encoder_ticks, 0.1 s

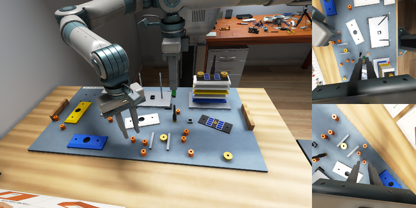R joints 86 29 -93 78 88 -84 9, 709 -193 923, 0 0 -100, 63 -77 0, 31. L joints 96 9 -91 92 96 -90 -7, 579 -53 1032, 0 0 -100, -100 -1 0, 15. Torso joints 730. Base. Camera 1049 -15 1344, -75 -17 -64, -15 98 -9
3031,2383,988,2933,3047,1088,2154,31,3142,2153,1012,3093,3136,1025,1967,15,730,0,0,2048

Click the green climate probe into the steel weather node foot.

3030,2383,988,2933,3047,1088,2154,31,3133,2088,1013,3098,3129,1035,2037,7,731,0,0,2048
